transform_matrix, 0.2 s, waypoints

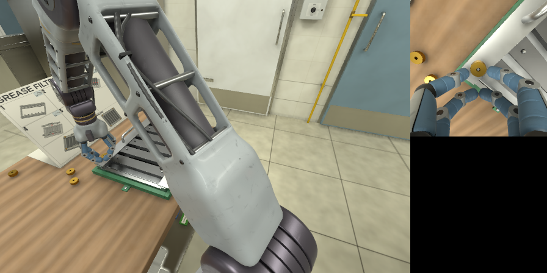R 871 17 70, 0 1 -100, -41 -91 -1, 26, tips 16 -21 146, 18 21 146, -18 8 143, -18 -9 142. Base. Camera 277 126 535, 53 -58 -62, -74 -67 0
matrix: 0.914 -0.407 -0.001 0.871 -0.407 -0.914 0.008 0.017 -0.004 -0.007 -1.000 0.070; gripper: 0.026; thumb: 0.016 -0.021 0.146; index: 0.018 0.021 0.146; middle: -0.018 0.008 0.143; ring: -0.018 -0.009 0.142
base: 0.000 0.000 0.000

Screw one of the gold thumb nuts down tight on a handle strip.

matrix: 0.974 -0.225 -0.003 0.874 -0.225 -0.974 0.007 0.026 -0.004 -0.007 -1.000 0.098; gripper: 0.033; thumb: 0.017 -0.025 0.147; index: 0.018 0.024 0.146; middle: -0.018 0.021 0.145; ring: -0.018 -0.021 0.145
